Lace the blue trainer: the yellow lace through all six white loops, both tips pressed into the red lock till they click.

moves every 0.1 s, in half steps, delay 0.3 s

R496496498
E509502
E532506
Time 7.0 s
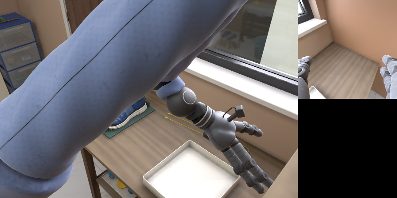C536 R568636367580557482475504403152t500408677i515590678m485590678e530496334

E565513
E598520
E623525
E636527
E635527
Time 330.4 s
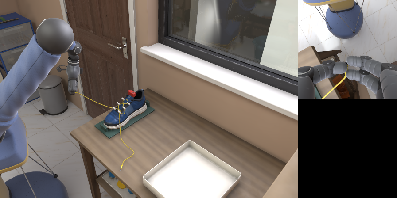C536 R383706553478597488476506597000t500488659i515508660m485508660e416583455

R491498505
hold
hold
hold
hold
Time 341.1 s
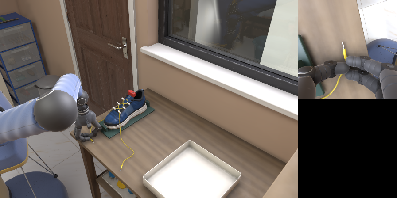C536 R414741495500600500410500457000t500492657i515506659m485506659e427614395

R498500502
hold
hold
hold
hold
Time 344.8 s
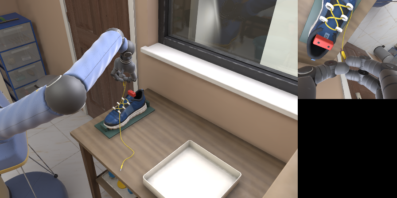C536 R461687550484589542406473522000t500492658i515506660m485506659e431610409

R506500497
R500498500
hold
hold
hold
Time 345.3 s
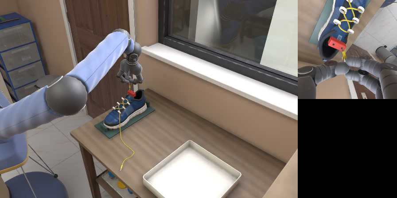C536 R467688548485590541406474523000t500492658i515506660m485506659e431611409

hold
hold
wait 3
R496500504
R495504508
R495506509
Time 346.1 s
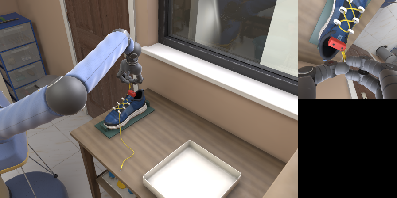C536 R467688548485590541406474523000t500492658i515506660m485506659e431611409

R495506508
R495504506
R498502504
R498500504e500500500
hold
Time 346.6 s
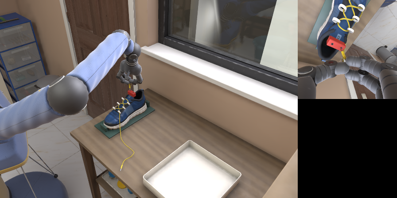C536 R467690549485590541406474523000t500492658i515506660m485506659e432611410

hold
hold
hold
R498498502
R498500502
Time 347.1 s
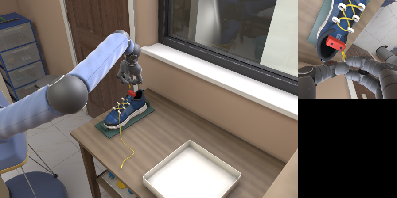C536 R467690550485590541406474523000t500492658i515506660m485506659e432611410

R496502502
R496502502
R498500502
R498500502
R498502502
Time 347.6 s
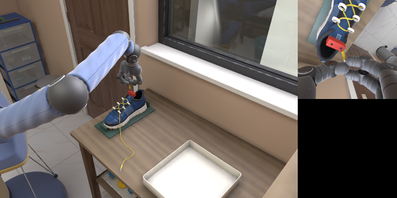C536 R467691550485590541406474523000t500492658i515506660m485506659e432611410

R498502500
R498500498
R498500496
R498500496
R498500498
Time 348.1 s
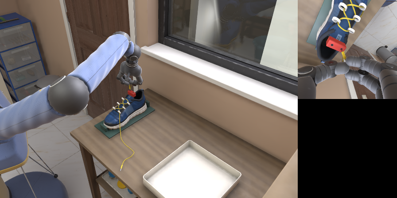C536 R467692550485590541406474523000t500492658i515506659m485506659e433612410

R498500498
R498502496
R498500498
hold
hold
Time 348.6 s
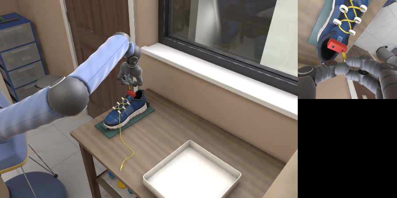C536 R467692549485590541406474523000t500492658i515506659m485506659e432612409

R498502502
R498504502
R498504502
R498504502
R496506502
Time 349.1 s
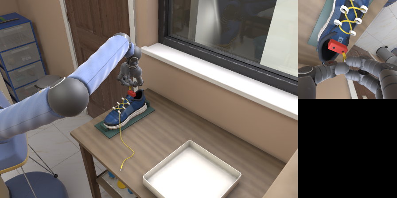C536 R467693548485590541406474523000t500492658i515506659m485506659e433612409

R496506502
R498506502
R498506502
hold
hold
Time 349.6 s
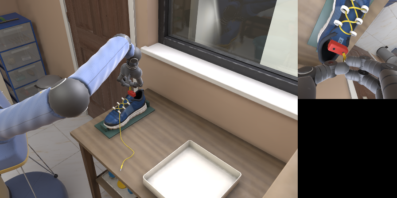C536 R467694548485590541406474523000t500493658i515506659m485506659e433613409

hold
R496504500
R494508499
hold
hold
R498500502
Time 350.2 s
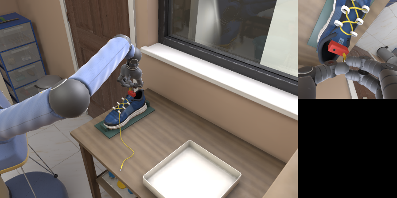C536 R467695548485590541406474523000t500493658i515506659m485506659e433613409

R498496502
R496492502
R496490502
hold
hold
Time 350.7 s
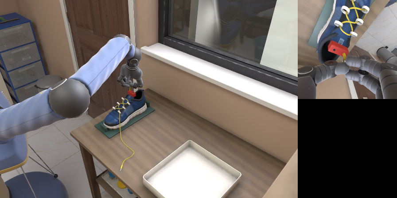C536 R467695548485590541406474523000t500492658i515506659m485506659e433613409

Rm500494497
hold
hold
Rt500504497i500497498m500496498
Rt500497499i500504499m500503499
Rt500489500i500512500m500511500
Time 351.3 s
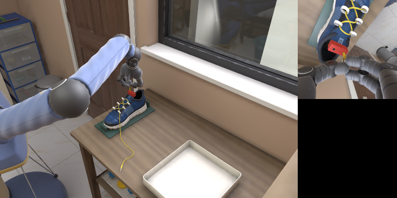C536 R467694548485590541406474523000t500492658i515505660m485506660e433613409

Rt500487501i500514501m500514501
hold
hold
Ri500502500
hold
hold
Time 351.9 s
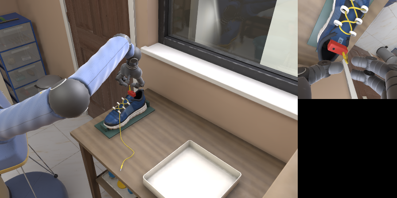C536 R467694548485590541406474523016t500480659i515518660m485518660e433613409

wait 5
R497468472498498498500e482482484
R497442439494498497500
R491444415491498495500
R491470402485498494500
R491488396483496494500e461476455
R490498394483496494500e461480455
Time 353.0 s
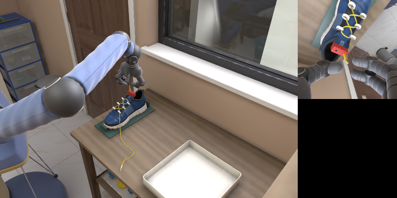C536 R467688542486591540406476522018t500479659i515519660m485520660e429609405

R490508394483496494500e465488454
R492516394485498494500e469496454
R492522396485498494500e471502454
R490526396483496494500e473504457
R492528396482496496500e476508459
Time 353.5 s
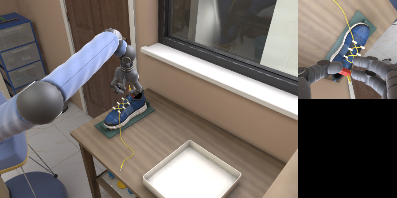C536 R466685513491596528404484522018t500479659i515519660m485520660e418604391

R492528396482496496500e477510457
R491534398483498494500e477516455
R491540402485498494500e479522455
R494554411486496496500
R495568421486498496500
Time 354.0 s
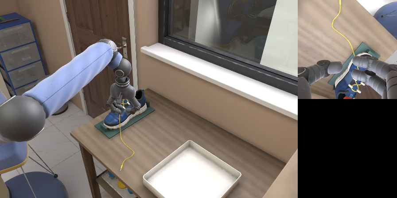C536 R464692484495599515403492521018t500479659i515519660m485520660e410607377

R493582433486498496500e502544464
R494590447490498497500e506546468
R494598461492498497500e513550475
R497598473e518548484
R497582488
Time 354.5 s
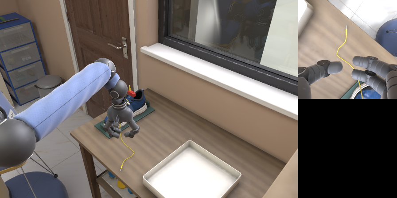C536 R463709461499600504402498519018t500479659i515519660m485520660e406616365

R496556498
R496528502
hold
hold
hold
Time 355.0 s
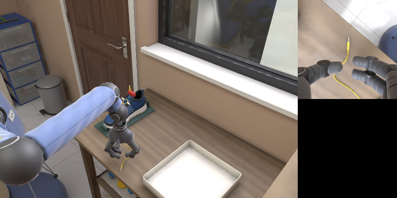C536 R463732454499600501402499518018t500479659i515519660m485520660e410626360

hold
hold
R496508496498512500500
R497518492498524500500
R497520492498524500500
R497514494498518500500
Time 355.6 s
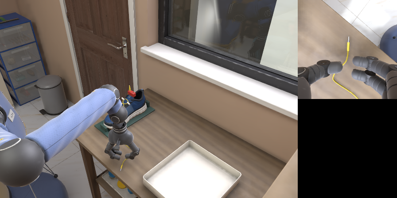C536 R463734454500600501402500519018t500479659i515519660m485520660e410627360

hold
R496498500500502498500
hold
hold
R500498502
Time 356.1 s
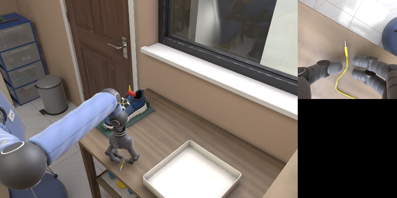C536 R462738453500600499406500535018t500479659i515519660m485520660e411630360

R500500502500498500500
R498502502500494500500e500502500
R498504502500492500500e500502498
R498504502502494500500e500506496
R498506500e500508496
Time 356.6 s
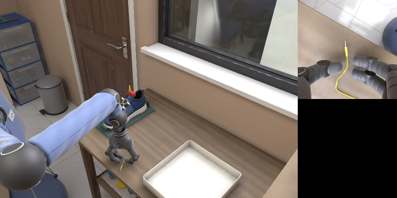C536 R463738453500600499406501534018t500479659i515519660m485520660e411630359

R498506500500498500500e502510498
R498504500
R498502502
R498496500
R498496500
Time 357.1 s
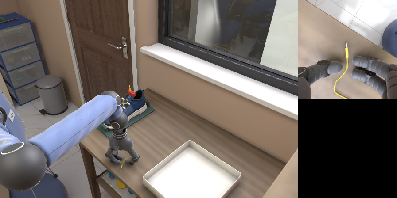C536 R462741453500600500405500530018t500479659i515519660m485520660e411630359

hold
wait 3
Rt500502500i500499500m500499500
Rt500506500i500495500m500495500
hold
Ri500495500m500495500
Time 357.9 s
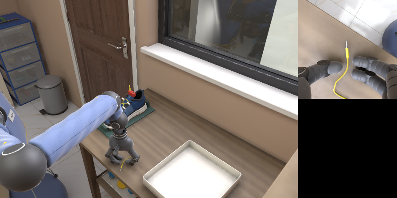C536 R463741452500600500405500530018t500479659i515519660m485520660e411631359

Rt500503500i500495500m500495500
Rt500503500i500495500m500495500
Rt500503500i500495500m500495500
R496498502t500504500i500495500m500495500
Rt500504500i500496500m500496500
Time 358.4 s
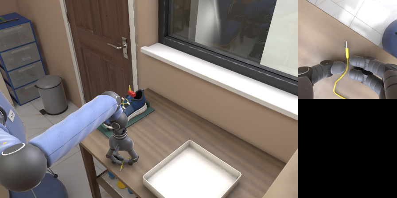C536 R463741452500600500405500530005t500485659i515513660m485513660e411631359

R498498502t500504500i500495500m500495500
Rt500504500i500495500m500495500
Rt500504500
R498500500t500505500
Rt500502498i500498498m500498498
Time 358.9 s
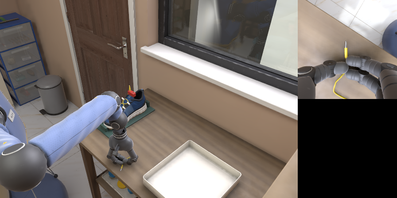C536 R462741453500600500405500530000t500491659i515506660m485506660e411631359

Rt500505496i500495497m500495497
Rt500507495i500492496m500492496
Rt500508495
Rm500493496
hold
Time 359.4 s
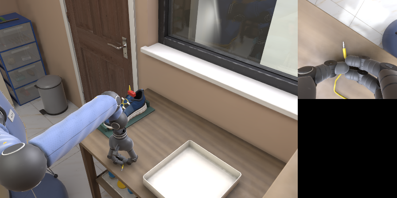C536 R462741453500600500405500530000t500492659i515505660m485505660e411631359

hold
R496490500
R496482498
R495470493
R495456493
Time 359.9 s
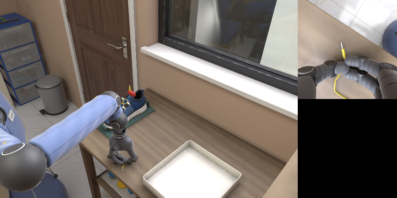C536 R462741453500600500405500530000t500492659i515504660m485504661e411631359

R498440502502504500500e485484494
R502432514502510498500e488476503
R510436533505520494500e495478509
R518448550509528493500e503484512
R520456559511530493500e508488515
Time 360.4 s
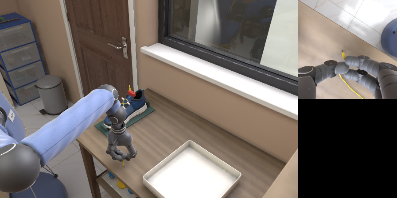C536 R462730452500600501405500532000t500492659i515504661m485504661e408629357

R519460561513530493500e509490513
R518462558515530494500e507494511
R520462559515532494500e509498511
R520460559515532494500e519516510
R520462559515530496500e521522506
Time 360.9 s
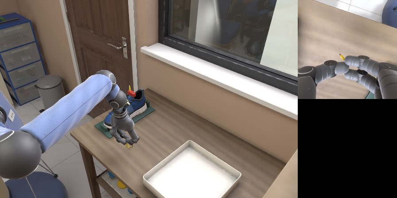C536 R468717466508599509417501555000t500492659i515504661m485504661e409622362

R520462559517530496500e515510510
R518462558517530496500
R517460560517528496500
R520462559519528496500
R520462559518530498500
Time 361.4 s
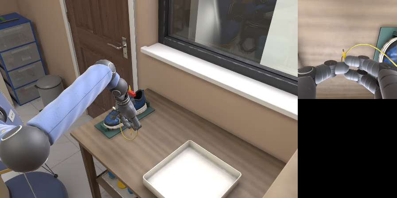C536 R474708482516597519437495577000t500492659i515504661m485504661e413622367

R519462561518530498500e510490519
R516460570518528498500
R510460576518524500500
R501464583514520500500
R494466588510514499500e520474555
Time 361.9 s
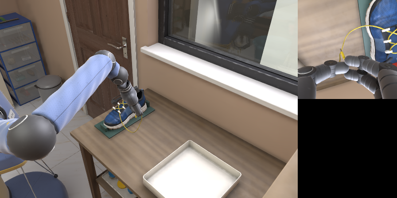C536 R480698499524593528460483590000t500492659i515504661m485504661e416618373

R484470591e517466562
R478474590e517468564
R477480582502500498500e517476562
R478486574e514480556
R481494560e513486548
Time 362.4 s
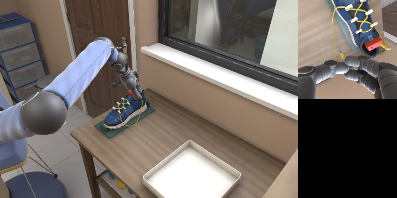C536 R479689523528590533473475593000t500492659i515504661m485504661e421610388

R485498549
R488500535
R492500521
R493498509
hold
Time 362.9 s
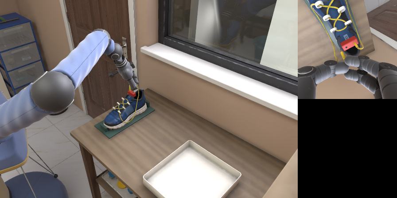C536 R474688540529590533473474593000t500492659i515504661m485504661e424604404

hold
hold
R498498502
hold
hold
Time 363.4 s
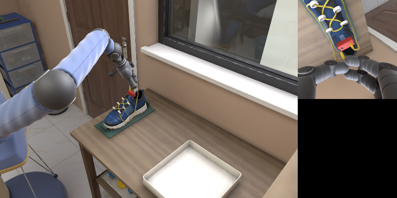C536 R474688542529590534473474593000t500492659i515504661m485504661e425604406

hold
hold
hold
hold
hold
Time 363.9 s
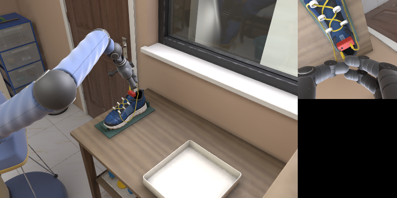C536 R474688542529590534473474593000t500492659i515504661m485504661e425604406

hold
hold
R498498504
R499502508
R499504510
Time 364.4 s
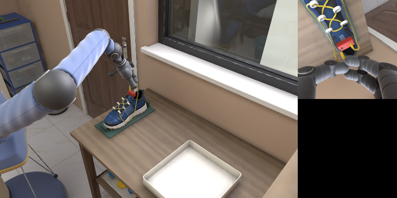C536 R474688542529590534473474593000t500492659i515504661m485504661e425604406

R499502510
R499500508
R498500504
hold
hold
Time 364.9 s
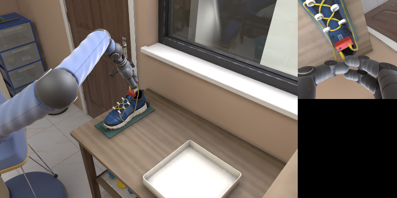C536 R474689544528590534473474593000t500492659i515504661m485504661e426604408

hold
hold
hold
R498500504
hold
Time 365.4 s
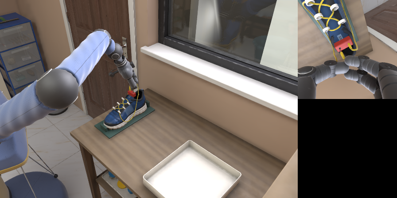C536 R474690544529590534473474593000t500492659i515504661m485504661e426604408

R496502504
R496502502
hold
R498500500
R498500502
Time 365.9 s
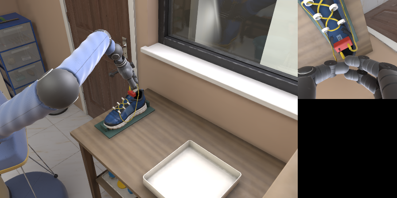C536 R474690544528590534473474593000t500492659i515504661m485504661e427604409

R498500502
R498500500
R496500498
R496502496i500494496
hold
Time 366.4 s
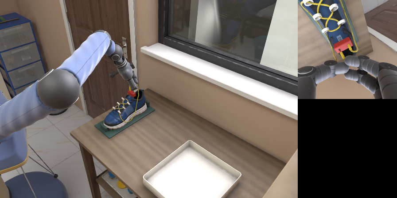C536 R474691544529590534473474593000t500492659i515504661m485504661e427605409

R498500498
R496500498
hold
R498500500
hold
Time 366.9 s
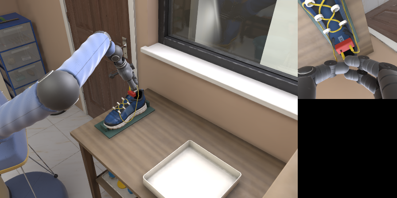C536 R474692543529590534473474593000t500492659i515503660m485504660e427605408

hold
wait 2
R498502500
R498504500
R498504500
R498504502
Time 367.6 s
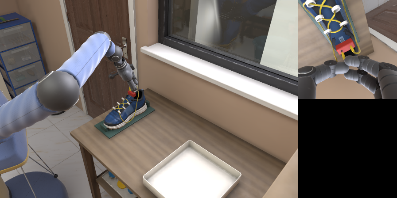C536 R474692543528590534473474593000t500492659i515503660m485504660e427605407

R496506502e502502500
R496508502
R498506502
R498508502
hold
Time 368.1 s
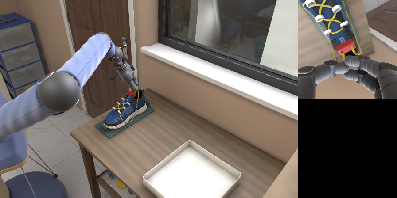C536 R474693543529590534473474593000t500492659i515503660m485504660e427606407

hold
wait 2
R498504502
R498506502
R496506502
hold
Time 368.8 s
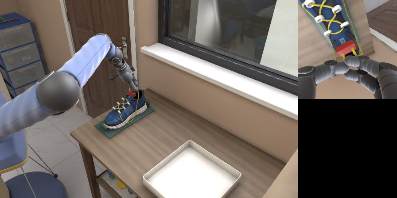C536 R474694543529590534473474593000t500492659i515503660m485504660e427606407

R498500502
R498498502
R498494502
R496490502
hold
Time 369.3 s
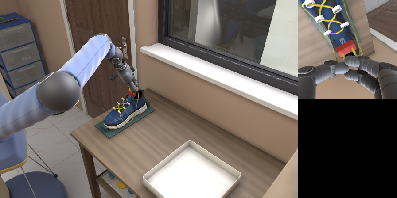C536 R474694543528590534473474593000t500492659i515503660m485504660e428606407

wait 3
Rt500504496i500498497m500497497
Rt500496498i500507499m500506499
Rt500488500i500515500m500514500
Rt500487501i500516501m500516501
Rt500490501
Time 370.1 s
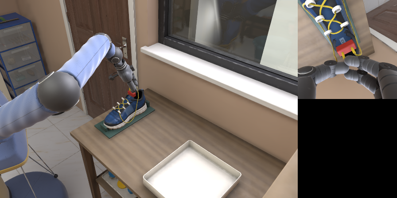C536 R474694543529590534473474593000t500492659i515503660m485504660e427606407

Rt500496500m500505500
hold
hold
hold
hold
hold
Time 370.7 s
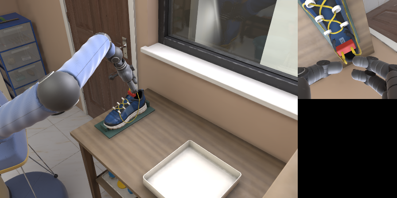C536 R474693543529590534473474593019t500479659i515520660m485520660e427606407

R490460497
R479422492e471472489
R461412490e463464486
R447424492e467470486
R433444490e472478481
R419462485e473482475
R413470482e473486471
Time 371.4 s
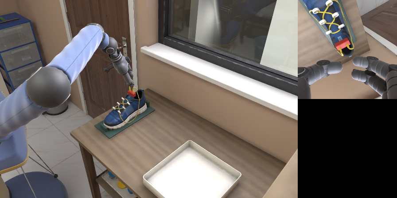C536 R468679541529590534472474593019t500479659i515520660m485520660e422600405

R414472480e475488473
R429480484e480492478
R449484490e486496484
R472492497e493500491
hold
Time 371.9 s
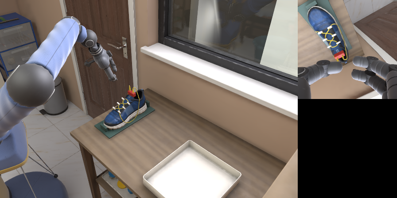C536 R447669536529589534473474593019t500479659i515520660m485520660e413594399

hold
hold
hold
hold
hold
